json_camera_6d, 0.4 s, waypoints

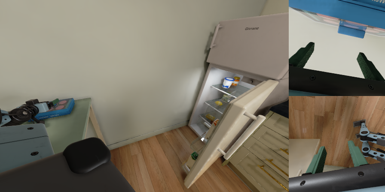R 452 416 3, -8 80 59, -71 37 -60, 50. L -614 36 606, -27 -29 92, -96 14 -24, 97. Base. Head 41 32. Camera 801, 0 -85 -53
{"right": {"position": [0.452, 0.416, 0.003], "rotation": [0.697, 0.470, -0.541, -0.712, 0.367, -0.599], "gripper": 0.050}, "left": {"position": [-0.614, 0.036, 0.606], "rotation": [0.058, 0.945, 0.320, -0.962, 0.139, -0.235], "gripper": 0.097}, "base": [0.000, 0.000, 0.000], "head": [0.720, 0.561]}

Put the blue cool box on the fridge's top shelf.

{"right": {"position": [0.452, 0.416, 0.003], "rotation": [0.697, 0.469, -0.542, -0.712, 0.367, -0.599], "gripper": 0.050}, "left": {"position": [-0.648, 0.043, 0.632], "rotation": [0.065, 0.947, 0.314, -0.953, 0.152, -0.263], "gripper": 0.097}, "base": [0.000, 0.000, 0.000], "head": [0.721, 0.560]}
